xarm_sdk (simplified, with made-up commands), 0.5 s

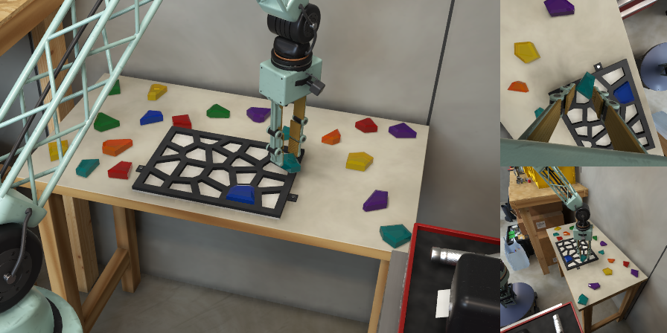R 766 -305 937, 1 0 -100, -85 53 -1, 45. Camera -609 -572 1935, 77 20 -60, 27 -96 2
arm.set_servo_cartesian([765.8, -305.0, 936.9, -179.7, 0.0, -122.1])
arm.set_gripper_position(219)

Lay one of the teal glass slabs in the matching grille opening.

arm.set_servo_cartesian([736.0, -273.9, 928.3, -180.1, 0.1, -80.6])
arm.set_gripper_position(156)
